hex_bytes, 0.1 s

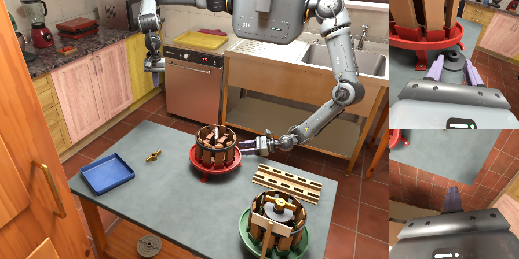R -186 629 1279, 0 100 1, -100 0 -3, 0. L 232 891 1104, -95 27 15, 15 0 99, 49. Base. Camera 1731, 0 58 82, 100 0 0

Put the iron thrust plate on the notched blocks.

800800800800800800FFF7FC80081F8008008007B5800800800
